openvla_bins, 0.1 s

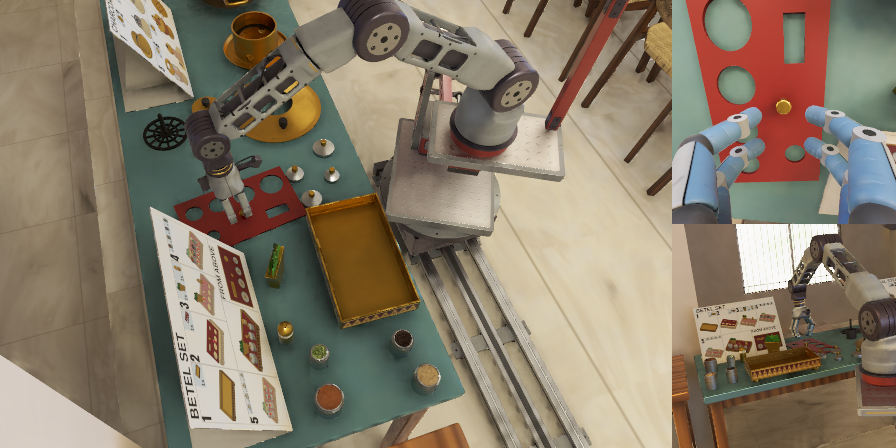R -239 -44 1248, 4 51 86, 46 76 -47, 43, tips 18 -29 146, 18 29 147, -18 29 146, -18 -29 146. Base. Camera 1105, 3 -54 -84

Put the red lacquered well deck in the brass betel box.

128 128 128 128 128 128 86 128 128 128 128 128 128 128 128 128 128 128 128 128 128 128
